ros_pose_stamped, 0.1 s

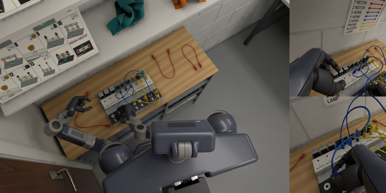R 389 166 87, 37 64 -67, 86 -50 0, 2, tips 16 34 124, 16 58 126, 6 45 63, -11 43 56, -22 42 51. L 422 298 257, -2 -72 -69, -100 2 0, 12, tips 15 -28 124, 15 -66 125, 7 -43 74, -10 -40 66, -22 -39 59. Base. Camera -8 133 1444, 31 -10 -95, -30 -96 1
right_pose: {position: {x: 0.3889, y: 0.1662, z: 0.0875}, orientation: {x: -0.793, y: -0.456, z: -0.351, w: 0.201}}
right_gripper: {position: 0.0017}
right_thumb: {thumb_x: 0.0163, thumb_y: 0.0345, thumb_z: 0.1240}
right_index: {index_x: 0.0164, index_y: 0.0576, index_z: 0.1257}
right_middle: {middle_x: 0.0064, middle_y: 0.0449, middle_z: 0.0630}
right_ring: {ring_x: -0.0106, ring_y: 0.0429, ring_z: 0.0559}
right_little: {little_x: -0.0222, little_y: 0.0422, little_z: 0.0509}
left_pose: {position: {x: 0.4220, y: 0.2982, z: 0.2574}, orientation: {x: 0.643, y: -0.659, z: 0.273, w: 0.279}}
left_gripper: {position: 0.0119}
left_thumb: {thumb_x: 0.0150, thumb_y: -0.0279, thumb_z: 0.1242}
left_index: {index_x: 0.0154, index_y: -0.0661, index_z: 0.1254}
left_middle: {middle_x: 0.0065, middle_y: -0.0435, middle_z: 0.0739}
left_ring: {ring_x: -0.0098, ring_y: -0.0403, ring_z: 0.0660}
left_little: {little_x: -0.0216, little_y: -0.0387, little_z: 0.0593}
base: {forward: 0.0000, left: 0.0000, turn_left: 0.000}

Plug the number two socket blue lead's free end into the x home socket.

right_pose: {position: {x: 0.3891, y: 0.1653, z: 0.0848}, orientation: {x: -0.793, y: -0.455, z: -0.350, w: 0.202}}
right_gripper: {position: 0.0000}
right_thumb: {thumb_x: 0.0183, thumb_y: 0.0509, thumb_z: 0.1188}
right_index: {index_x: 0.0188, index_y: 0.0405, index_z: 0.1190}
right_middle: {middle_x: 0.0063, middle_y: 0.0450, middle_z: 0.0633}
right_ring: {ring_x: -0.0099, ring_y: 0.0423, ring_z: 0.0557}
right_little: {little_x: -0.0216, little_y: 0.0417, little_z: 0.0508}
left_pose: {position: {x: 0.4212, y: 0.2994, z: 0.2593}, orientation: {x: 0.642, y: -0.659, z: 0.274, w: 0.279}}
left_thumb: {thumb_x: 0.0151, thumb_y: -0.0278, thumb_z: 0.1242}
left_index: {index_x: 0.0153, index_y: -0.0659, index_z: 0.1254}
left_middle: {middle_x: 0.0064, middle_y: -0.0432, middle_z: 0.0734}
left_ring: {ring_x: -0.0099, ring_y: -0.0403, ring_z: 0.0661}
left_little: {little_x: -0.0210, little_y: -0.0395, little_z: 0.0589}
